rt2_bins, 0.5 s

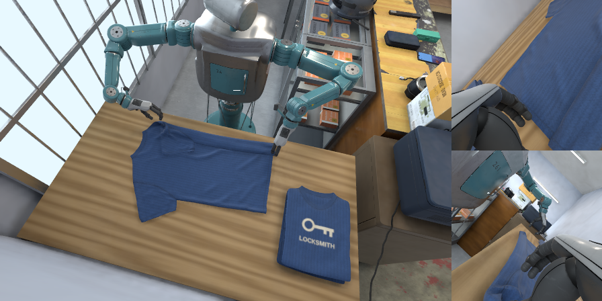R 438 -306 81, -1 42 -91, -3 91 42, 47, tips 15 16 124, 21 78 125, 4 78 125. L 451 311 87, -10 2 -99, -98 17 10, 52, tips 15 -13 124, 21 -80 126, 4 -80 125. Base. Camera 1067 173 1045, -48 -8 -87, -24 97 4

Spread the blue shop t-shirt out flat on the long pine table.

0 141 138 129 114 126 136 132 128 128 128 128 128 128 128 128 128 128 126 121 127 125 139 118 128 128 128 128 128 128 128 128 128 128 128 128
